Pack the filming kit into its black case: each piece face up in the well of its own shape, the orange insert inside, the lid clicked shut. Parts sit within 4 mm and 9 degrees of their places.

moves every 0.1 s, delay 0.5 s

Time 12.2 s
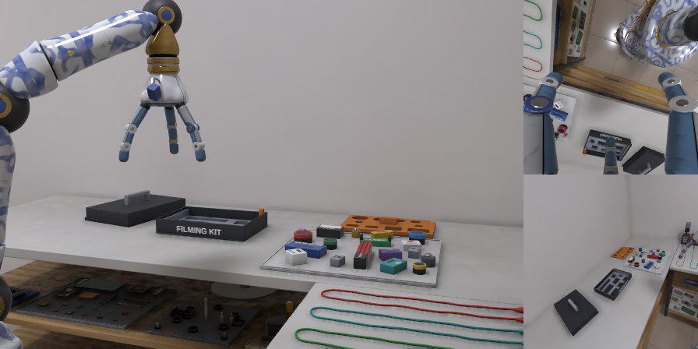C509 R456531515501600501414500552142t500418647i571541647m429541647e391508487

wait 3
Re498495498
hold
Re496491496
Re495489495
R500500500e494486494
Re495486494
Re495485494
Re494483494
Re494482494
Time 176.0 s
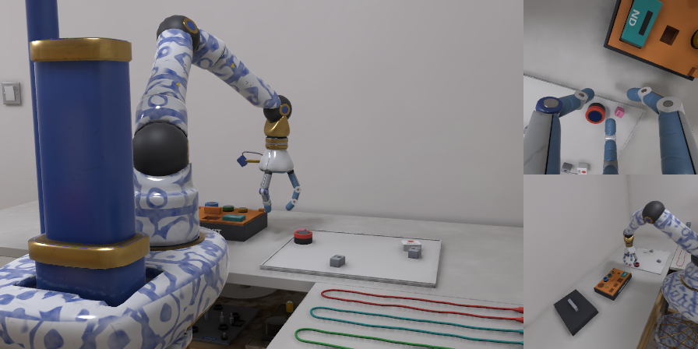C509 R516577609499600500551501586055t500464647i531517647m469517647e458472572

R501503499
R500500500
hold
hold
R500501500500506499500
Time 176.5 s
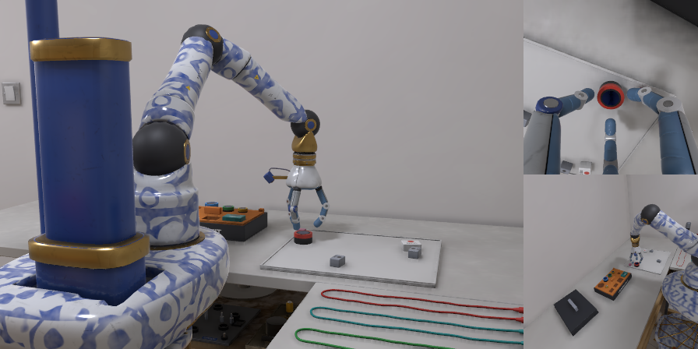C509 R529586601499600500548500588055t500464647i531517647m469517647e468477575

R501504501500514499500
R501510501499520499500
R501514501500521499500
R500512500500514499500
R500508499500505500500t500504500i497499500m503499500
Rt500506500i495498500m504498500
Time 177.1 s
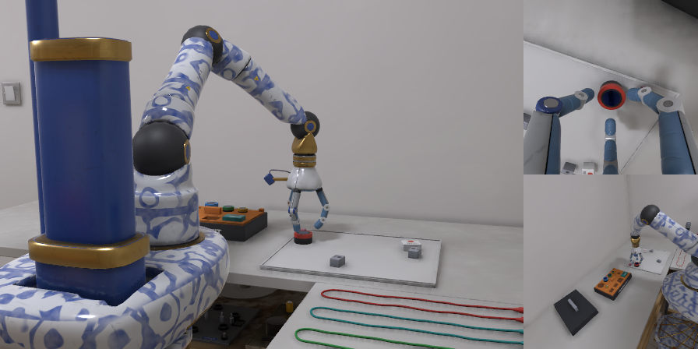C509 R529586602501600500553500585055t500464647i531517647m469517647e467477575

Rt500506500m504498500
Rt500506500i495497500m504498500
Rt500502499i499499499m504498500
R500500500m504498500
Rt500505498i495497498m503498499
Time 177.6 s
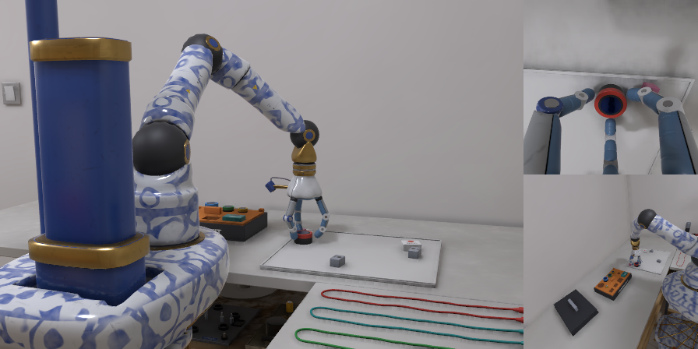C509 R529592602501600499572500569050t500467647i529517647m471517647e467482579

Rt500509497i491494497m506496497
R499499500t500508498
R499492501
R496485503i492495498m507496498
R485479512500498500500
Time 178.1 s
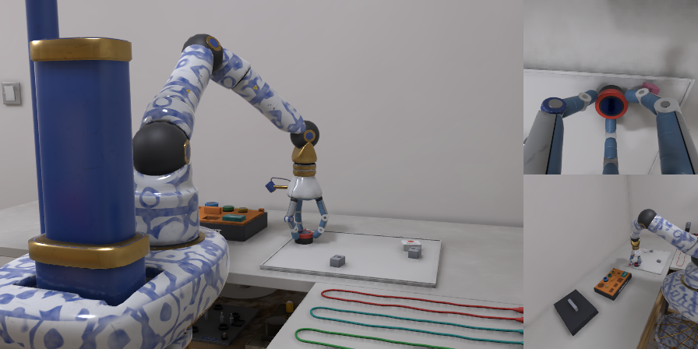C509 R529592602501600500572499570045t500470647i527516646m474515647e467482579

R473476521500495500500e474490496
R465477527500494500500
R462482529499494500500
R461485531500494500500
R459487532500493500500
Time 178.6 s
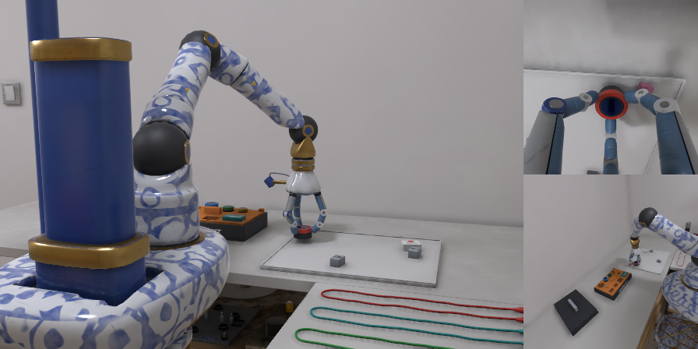C509 R526586604501600500571499571043t500472647i526516647m474515646e463478577

R459488531500493500500e477502500
R459490531500493501500e478504501
R459492532500494501500
R460492532500494500500
R459494532500493500500
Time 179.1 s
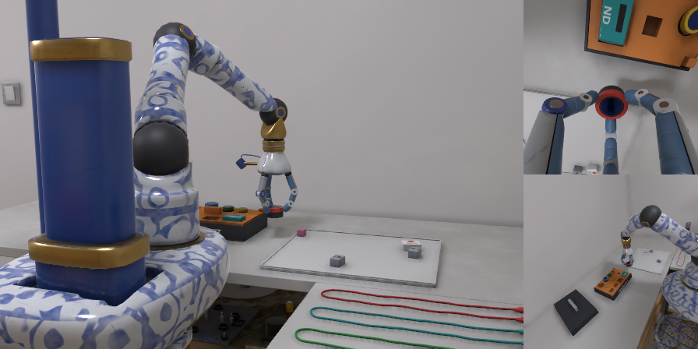C509 R505577620502600500562499578043t500472647i526516647m474515646e449475575

R458495532500493501500
R459497532501493501500e486513507
R459498532501493500500
R459500532501494500500
R460504532501494501500
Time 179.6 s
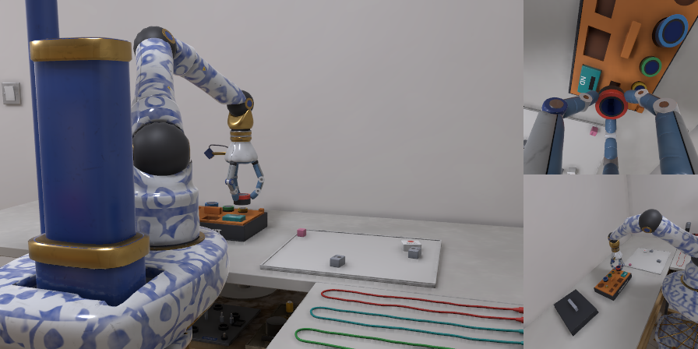C509 R483572637502600500552499586043t500472647i526516647m474515646e438478576

R463510530501494501500
R466515527501494500500
R478517517
R490516508501498501500
R497509503
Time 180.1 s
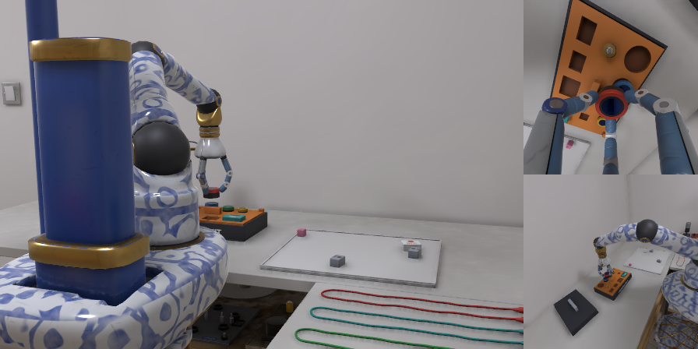C509 R462571653502600500542499591043t500472647i526516647m474515646e433485579

hold
hold
hold
hold
hold
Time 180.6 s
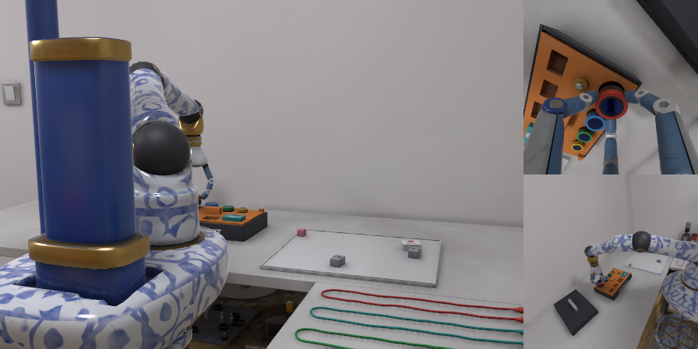C509 R449579662501600500535499594043t500472647i526516647m474515646e431497585

hold
R501503498
R500506497500499501500
R500506498
R500505500
R500503500
R500501500
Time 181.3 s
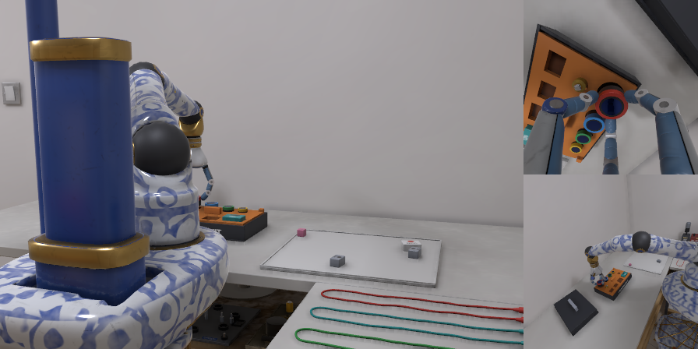C509 R449580662501600501535499594043t500472647i526516647m474515646e431497585

hold
hold
hold
R500502500
R500504500t500505499i494496498m505496498e496504500
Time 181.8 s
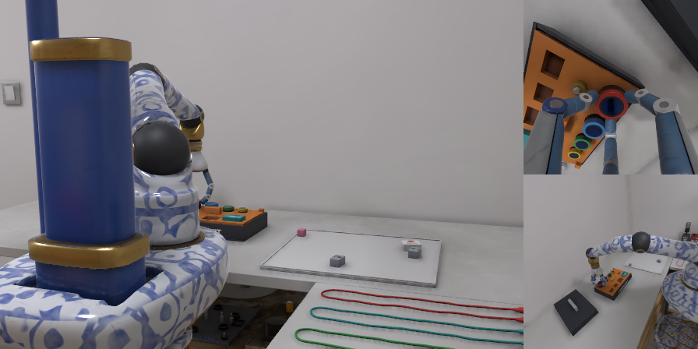C509 R449582662500600501534499594043t500472647i526516647m474515646e431497585

Rt500502500i498499500m502499500
Rt500499500i501500500m499500500
R500500499i501501500m499501500
Rt500498500i502501500m498501500
Rt500498500i502501500m498501500
Rt500496500i503502500m497502500
Ri502501500m498501500
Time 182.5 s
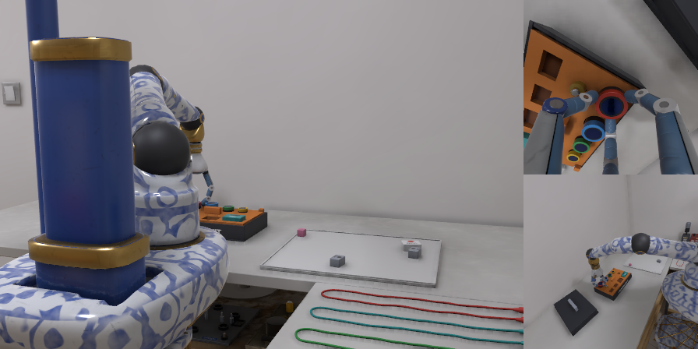C509 R449584662500600501534499594044t500471647i527516647m474515647e430498586

hold
hold
hold
hold
R502492500
R505484498500499500500t500501500i499499500m501499500
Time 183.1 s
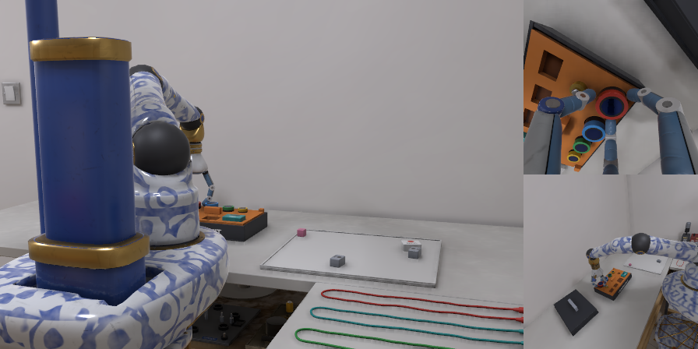C509 R449584662500600501534499594053t500466647i530518647m470517647e430498585

R518480490500497500500
R533479481500495500500
R542483476500493500500
R545489475500492500500
R547493474500492500500e517483493
R548495474499493500500
R547496474499493500500
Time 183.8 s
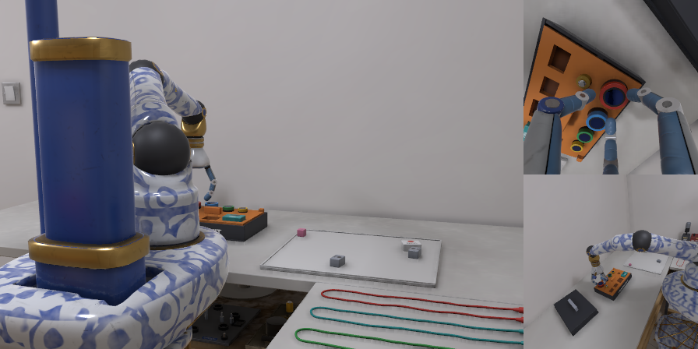C509 R454577659500600501531499595051t500467647i529517647m471517647e433491583

R547498474499492500500
R547499474500492499500
R548499474500492499500
R547500474499493500500e523496498
R546500474499493500500e523498498
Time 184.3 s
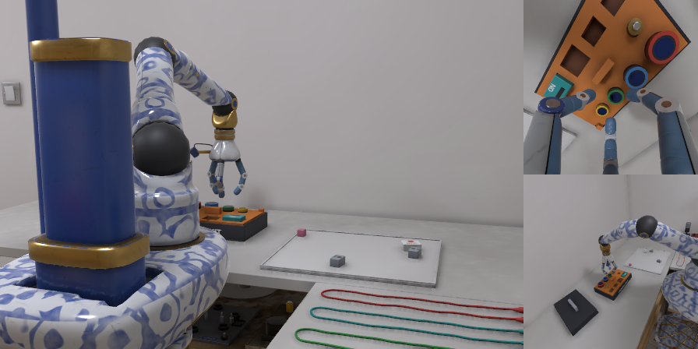C509 R477572647500600502519499598051t500467647i529517647m471516647e440482579

R547501474500492500500e526499497
R547502474500493500500
R547503474500493499500
R547503475500493499500
R547503474500493500500
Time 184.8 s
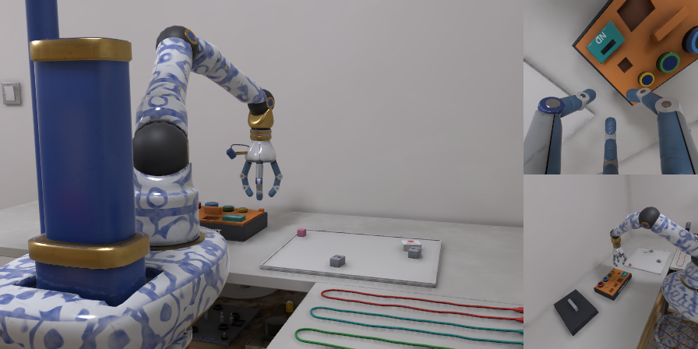C509 R503572633500600501505499600051t500467647i529517647m471516647e454477577

R548504474500492500500
R547504475500492500500e530509496
R547505474500493499500e530512496
R547506474500493499500e532513493
R547506474501493500500e534514491
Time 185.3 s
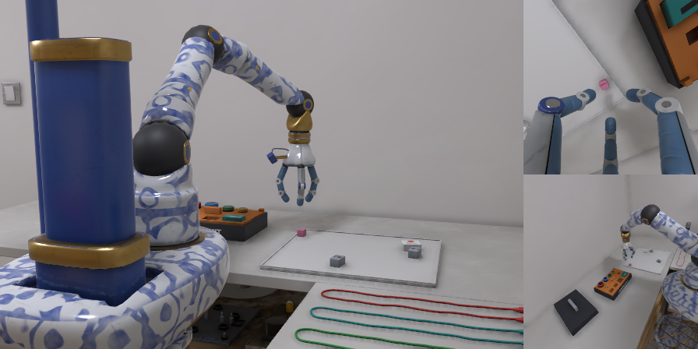C509 R532574618500600500489500599051t500467647i529517647m471516647e473478574

R547506475501493500500
R548508474500492499500
R546510474500492499500
R546510474501493499500
R546513475501494499500
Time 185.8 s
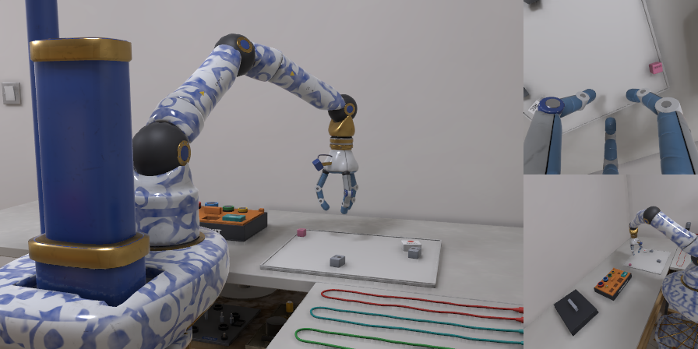C509 R557576604500600500475500597051t500467647i529517647m471516647e491485571

R542515477501494499500
R529515484501495499500
R517512491
R507507497500499499500
hold
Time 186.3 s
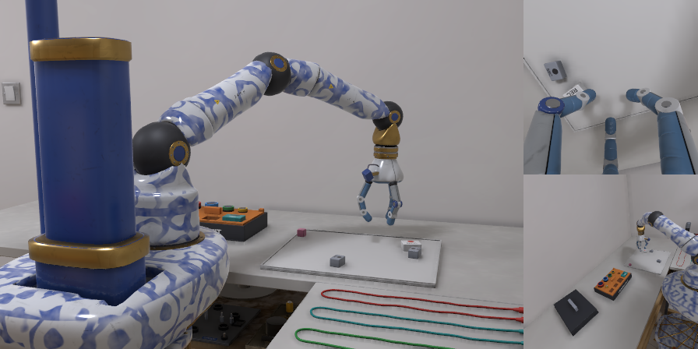C509 R583581590500600500461500592051t500467647i529517647m471516647e512498563

hold
hold
hold
R499507500
R498514500
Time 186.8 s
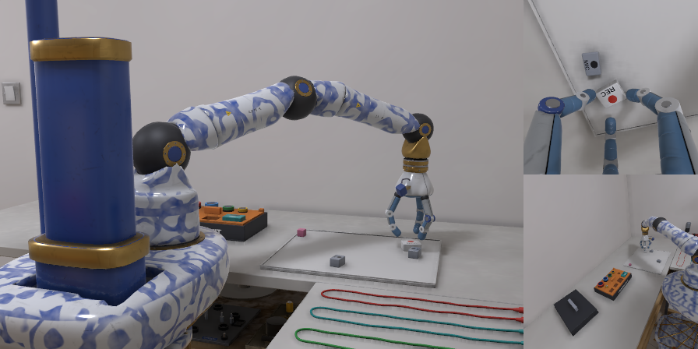C509 R594588584500600500455500589051t500467647i529517647m471516647e519506559

R498515500
R499512500
R500507500
hold
hold
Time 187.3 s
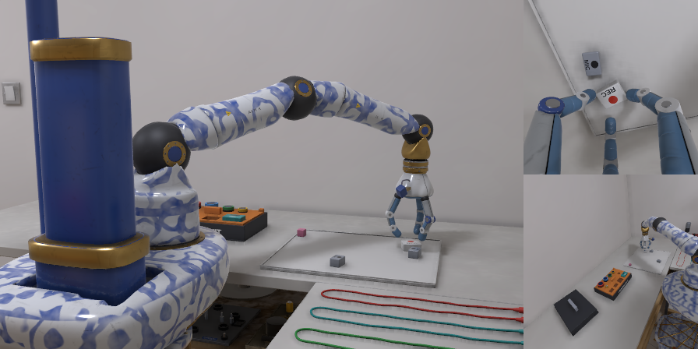C509 R594590584500600500455500590051t500467647i529517647m471516647e519507559

Rt500504500i497498500m503499500
Rt500506500i495497500m505498500
Rt500506500i495497500
Rt500506500i495497500m504497500
Rt500502499i498498499m501499499
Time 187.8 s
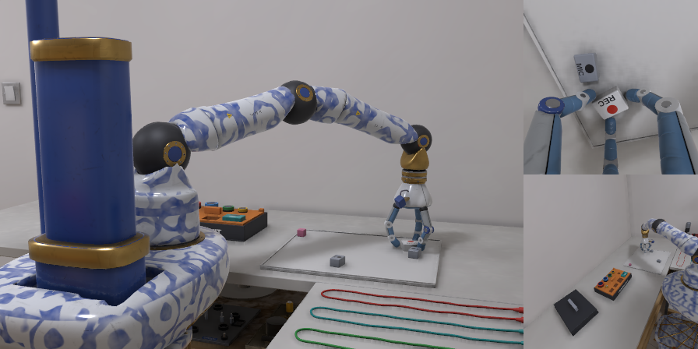C509 R594594584500600500455500590051t500467647i529517647m471516647e519509559

Rt500505498i494496497m505496498
R499499500i493495496m507496497
R498492500t500506498i493497497m508495497
R493484502i495497498e491487505
R477480509500501500500i496497499m505495498e479473513
R461480516500502500500e468463518
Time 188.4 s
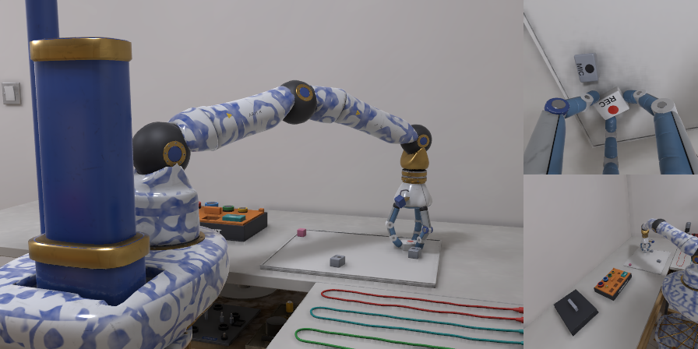C509 R594594584500600500455500590041t500473647i525515648m475515647e519509559

R452482518500503500500t500506498e462461517
R449486518500503501500t500507498i495497499m505494498e460465515
R448488519499503501500e460470512
R446490520499504500500e460473510
R447491519499504500500e461476508
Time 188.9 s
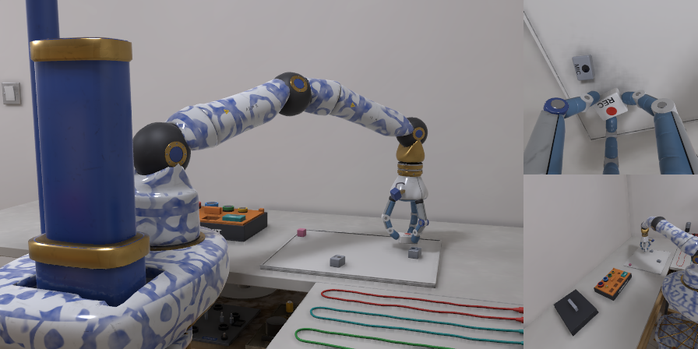C509 R587587586501600500457500590037t500473647i522514646m477515646e511497564

R447492519499503501500e463479506
R447493519499503501500i497495498e464482504
R447494520499503501500e464485502
R447494520500503501500e465487501
R448495519500504501500
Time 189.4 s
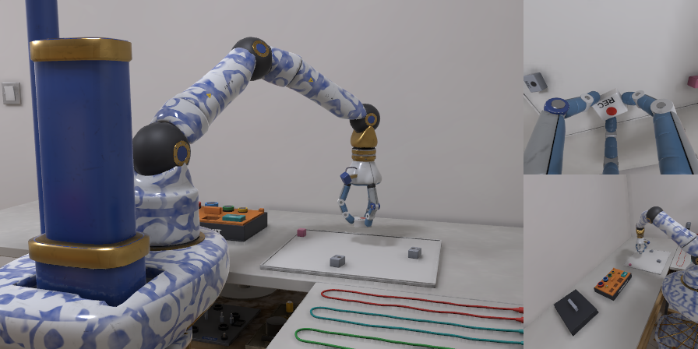C509 R559581596502600501463500593037t500473647i522514646m477514646e488480569

R448495519499504500500
R448496519499503500500i497499499m505494498
R447497519500503500500
R448498519500504501500t500505498i498500500m504495498e468496498
R448499519500504501500t500506498i498499500m505494498
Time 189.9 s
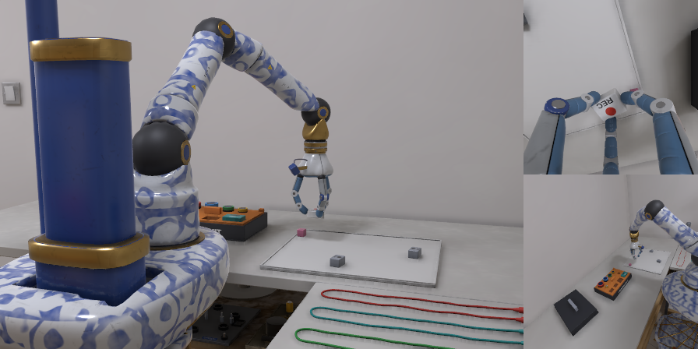C509 R531577606501600501469499595036t500474647i522512646m477514646e469472570

R448500519500503500500
R448500519500503500500i498498499
R448502519500503501500
R449506518500503501500e473507503
R453509516500503500500t500505498i499499500m504495498
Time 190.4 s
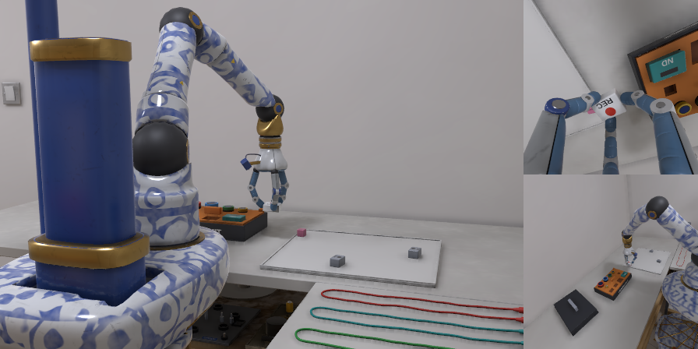C509 R505576615501600501475499597035t500474647i521512646m477513646e455468568

R466511512500502500500t500504498i500499500m504496498
R481511507
R493507503500501501500
Rt500504499
hold
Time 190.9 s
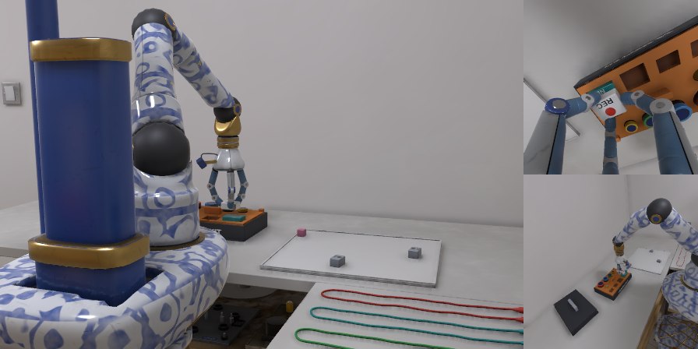C509 R476577626501600501481499598035t500475646i521513646m477513646e439469568

hold
hold
hold
hold
R499502499501502500500
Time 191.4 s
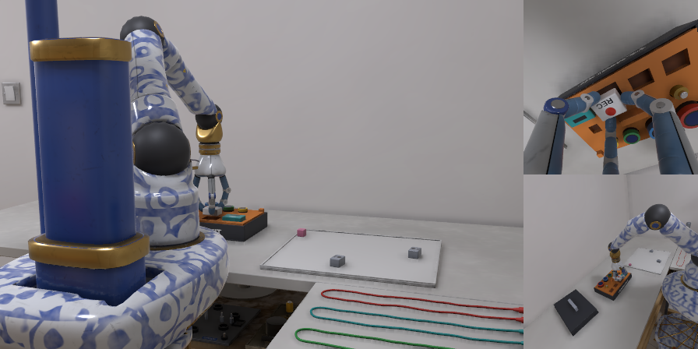C509 R466581629501600501484500599036t500474646i522512646m476514646e434472569

R498504498501504501500
R498505498
R499504499
R500504500500501500500
R501504500i499501500m504494498
hold
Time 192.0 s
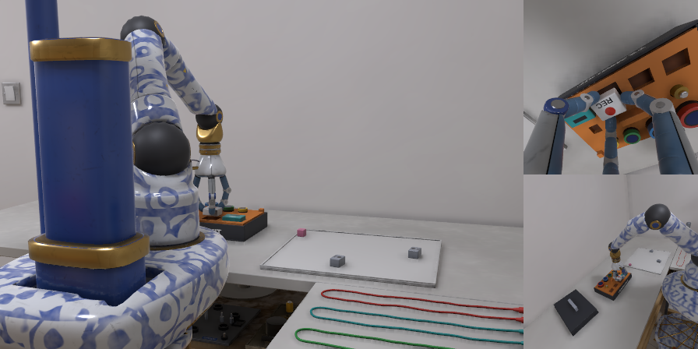C509 R466582629500600501485499599037t500473647i522512646m476514646e434472569

hold
hold
hold
hold
Rt500503499m502497499
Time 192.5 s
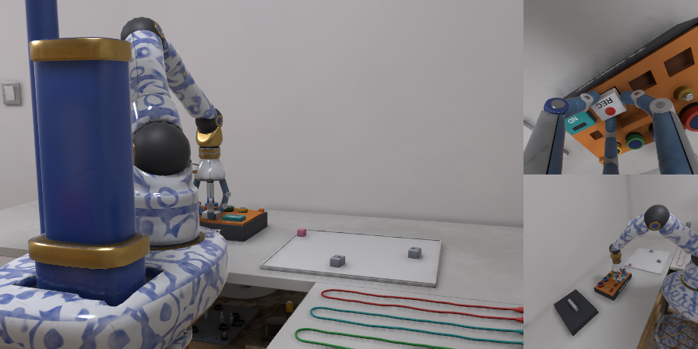C509 R466584629500600502488498599037t500473647i522512646m476514646e434473570

Rt500501500m501500500
Rt500499500i501501500m499500500
Rt500498500i502501500m499500500
Rt500497500i503501500m498500500
Rt500497500i503502500m497501500
Rt500495500i506503500m495503500
Rm497502500
Ri504502500
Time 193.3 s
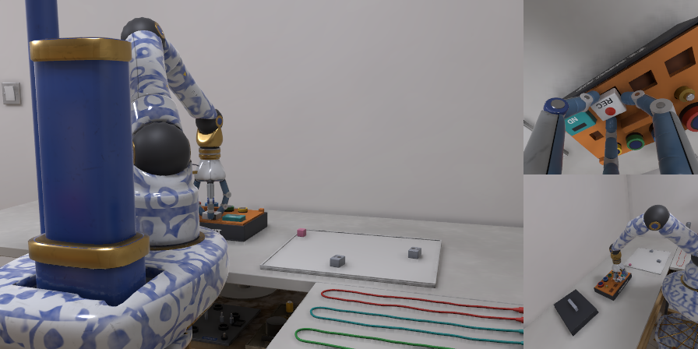C509 R466584629500600502488498599040t500472647i522514646m474516647e434473570

hold
hold
Ri501500500
hold
hold
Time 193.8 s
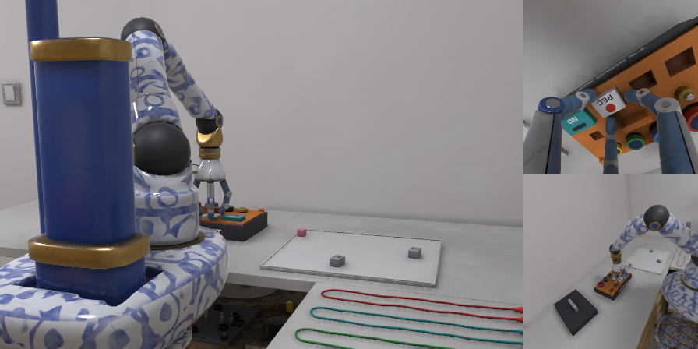C509 R466584629500600502488498599051t500466647i529517646m470518647e434473570

R503493499
R508486498t500504500i498499500m502498500
R525486495500501500500t500506500i493496500m504497500
R542490493500502500500i492495500m504497500
R552495491499502500500t500506500i496498500m505497500e524501506
R554499490499502500500i496498500m505498500e525505509
R553502490500503500500t500503500m505498500e527507510
R554504490500503500500t500504499i495497499m504498499
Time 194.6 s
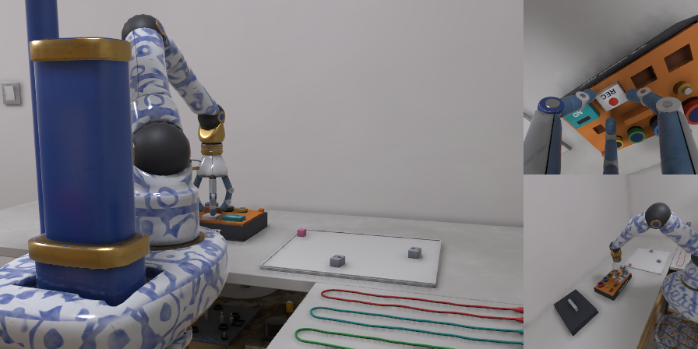C509 R471580628500600502488498599047t500469647i528516646m472516647e437471569

R555506490500502500500t500501500i499499500m502499500
R554508490500502500500
R551511491500503499500
R547513491
R535514493500502500500e522516508
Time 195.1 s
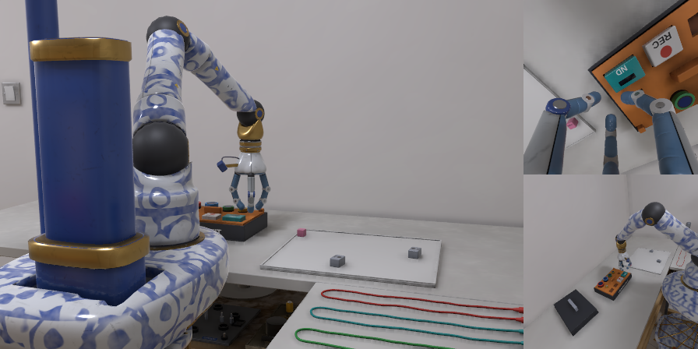C509 R500579623500600501493499600033t500476647i521512646m478513647e452473573

R521512496
R508507499
hold
hold
hold
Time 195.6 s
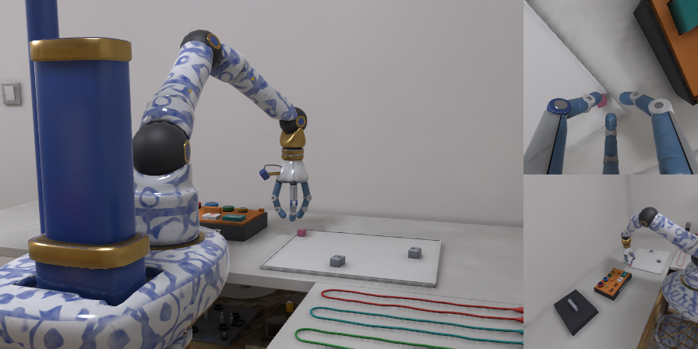C509 R525586618499600500497500600031t500476647i521512646m479512647e468481578

hold
R501508500
R501515501500499499500
R501515501
R501511500
R500507499
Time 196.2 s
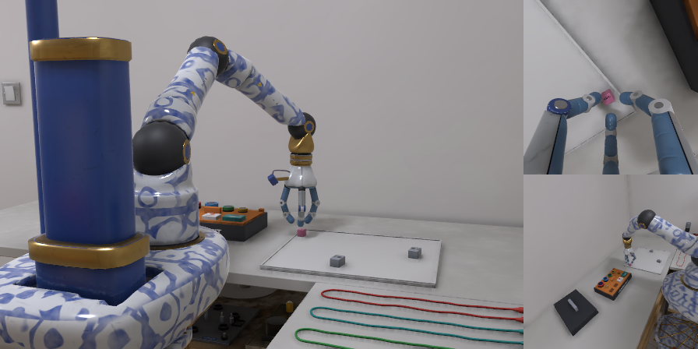C509 R527587618500600500497500600031t500476647i521512646m479512647e470483579

hold
hold
Rt500503500i498499500m502498500
Rt500505500i496498500m504497500
Rt500506500m504497500
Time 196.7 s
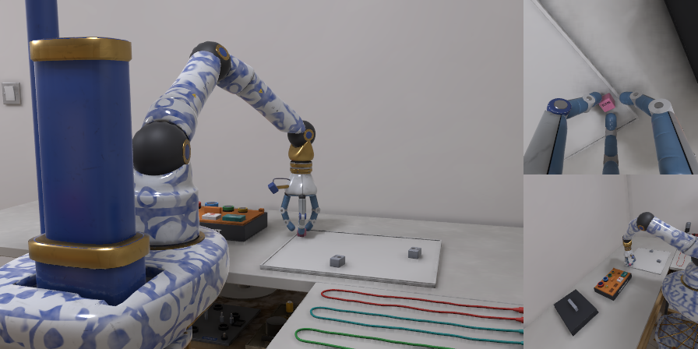C509 R528594618501600500496500600031t500476647i521512646m479512647e471486581

Rt500506500i496498500m505497500
Rt500506500i496498500m505497500
Rt500500499i496498500m500500499
Rt500499499i496498500
Ri496498500
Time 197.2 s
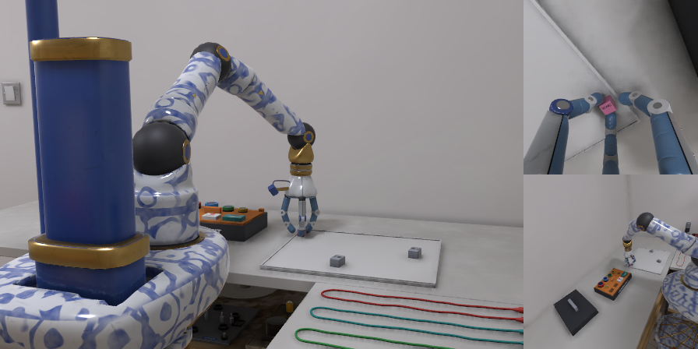C509 R528594618501600500496500600026t500480647i518510646m481511647e471486581

Ri496498500m500499500
Ri496497500
Ri496497500
Rt500502499i498499499m502498499
Rt500505498i496498497m506497497
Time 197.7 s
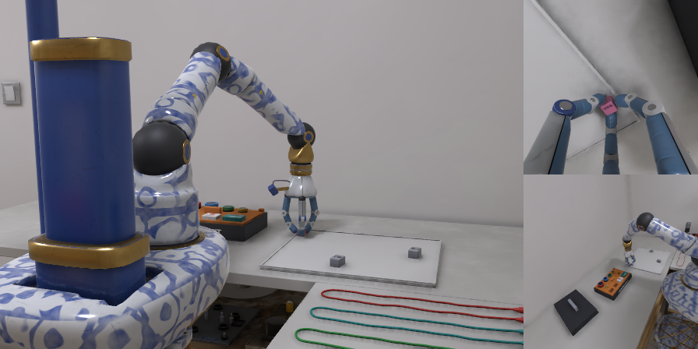C509 R528594618501600500496500600020t500481647i513508647m482511647e471486581

hold
R500498500
R499492501m505496498
R495485502
R481480508500499500500
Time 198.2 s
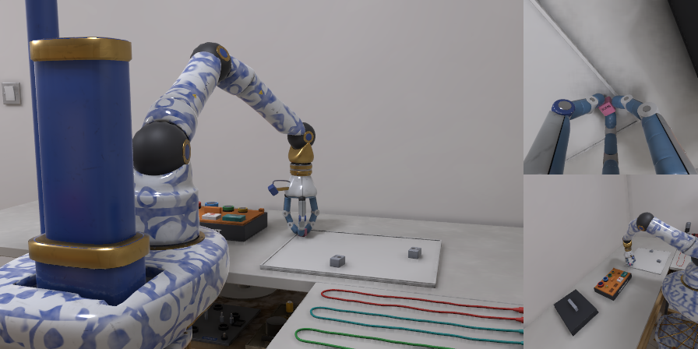C509 R528594618501600500496500600016t500482646i509505646m482510647e471486581

R467477514500497500500t500504499
R458479517500496500500e469488496
R455483519500496500500i496498499
R453487520500496500500t500505498i496497498m506495497
R453489520499496500500i495497498
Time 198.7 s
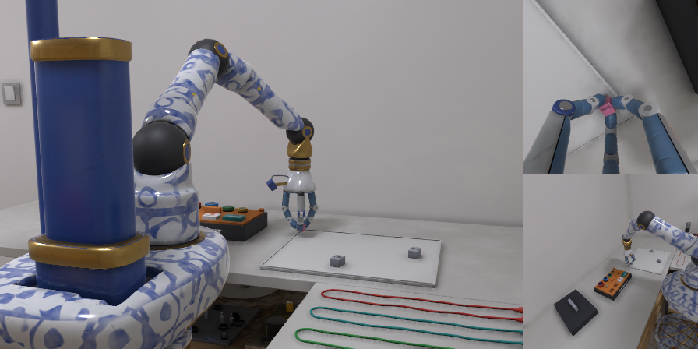C509 R526590619501600500496500600015t500482646i509505646m483510646e470484580

R454493520500496500500
R457498519500496500500
R469504513500497500500
R481507508500498500500
R492505503
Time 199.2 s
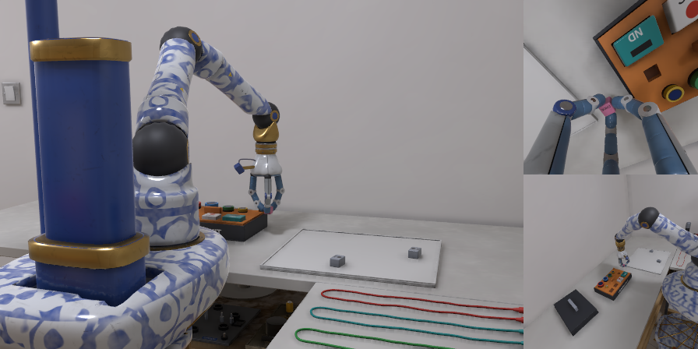C509 R502580629501600501489499599015t500482646i509505646m483510646e455478577

R498502501
hold
hold
hold
hold
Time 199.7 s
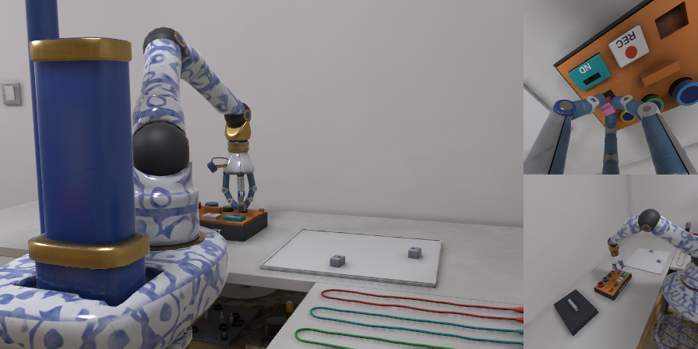C509 R485581636501600501484500599015t500482646i508505646m483510646e445478577

hold
R499503498501500500500
R498506497e497500500
R498506498501499501500e497502501
R500506499e499502502
R501503499500500500500e501501501
R500501500
